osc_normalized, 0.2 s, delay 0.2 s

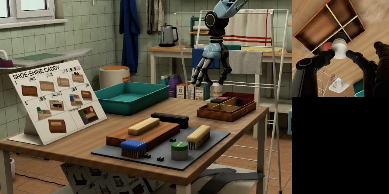R 661 -310 1013, 0 1 -100, 68 73 1, 27, tips 0 -26 176, 30 95 176, 0 24 178, -30 96 176. Base. Camera -200 1604 1408, 53 -82 -22, -84 -54 -2

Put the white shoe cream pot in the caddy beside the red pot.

[-0.025, -0.188, -0.026, 0.000, 0.000, 0.000, 0.83, 0.000, 0.000, 0.000, 0.000, 0.000, 0.000, 0.000, 0.000, 0.000, 0.000, 0.000, 0.000, 0.000, 0.000, 0.000]
